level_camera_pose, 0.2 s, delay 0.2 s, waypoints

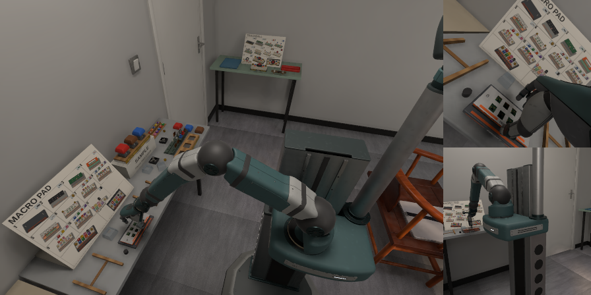R -370 890 526, -1 100 -3, -96 0 28, 41, tips 15 9 125, 15 85 125, 6 43 74. Base. Camera 1691, 0 65 76, 100 -1 0
R408723381499600497404500528041t500500500i500500500m500500500 B500500500

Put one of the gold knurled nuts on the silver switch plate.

R403718391498600495407500537021t500512500i500487500m500500499 B501500500
